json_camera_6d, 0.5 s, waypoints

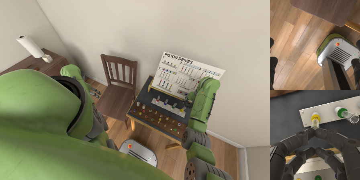R 403 110 750, -1 55 84, -77 -53 34, 0, tips 19 -6 147, 18 7 146, -18 7 147, -18 -7 147. L -339 46 733, 0 55 84, 100 -4 2, 126, tips 18 74 147, 18 -74 147, -18 -74 147, -18 74 147. Base. Camera 823, 0 -55 -84
{"right": {"position": [0.403, 0.110, 0.750], "rotation": [-0.632, 0.646, -0.427, -0.775, -0.531, 0.343], "gripper": 0.000, "thumb": [0.019, -0.006, 0.147], "index": [0.018, 0.007, 0.146], "middle": [-0.018, 0.007, 0.147], "ring": [-0.018, -0.007, 0.147]}, "left": {"position": [-0.339, 0.046, 0.733], "rotation": [-0.044, -0.836, 0.547, 0.999, -0.038, 0.023], "gripper": 0.126, "thumb": [0.018, 0.074, 0.147], "index": [0.018, -0.074, 0.147], "middle": [-0.018, -0.074, 0.147], "ring": [-0.018, 0.074, 0.147]}, "base": [0.000, 0.000, 0.000]}

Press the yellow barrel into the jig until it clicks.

{"right": {"position": [0.403, 0.125, 0.769], "rotation": [-0.639, 0.641, -0.426, -0.770, -0.533, 0.352], "gripper": 0.000, "thumb": [0.018, 0.034, 0.115], "index": [0.018, -0.041, 0.101], "middle": [-0.018, -0.045, 0.096], "ring": [-0.018, 0.045, 0.097]}, "left": {"position": [-0.338, 0.045, 0.734], "rotation": [-0.035, -0.836, 0.548, 0.999, -0.028, 0.022], "gripper": 0.126, "thumb": [0.018, 0.074, 0.147], "index": [0.018, -0.074, 0.147], "middle": [-0.018, -0.074, 0.147], "ring": [-0.018, 0.074, 0.147]}, "base": [0.000, 0.000, 0.000]}
